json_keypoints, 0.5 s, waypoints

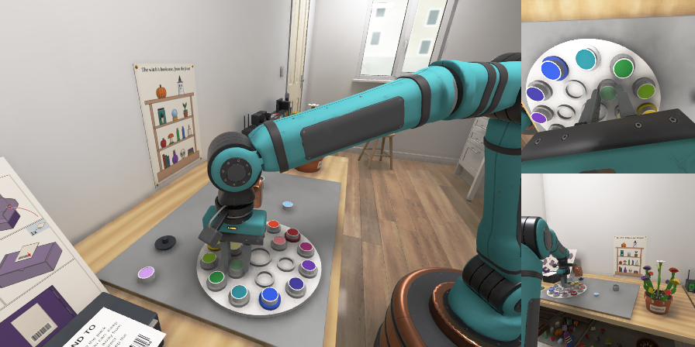R 641 523 43, 0 0 -100, 92 39 0, 28. Camera 414 820 417, 46 -78 -42, -86 -52 2
{"arm": {"points": [640.9, 523.2, 163.3, 618.5, 513.5, 43.4, 662.7, 532.2, 43.2]}}

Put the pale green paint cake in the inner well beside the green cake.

{"arm": {"points": [640.6, 523.1, 154.3, 631.1, 518.7, 34.3, 649.5, 526.5, 34.3]}}
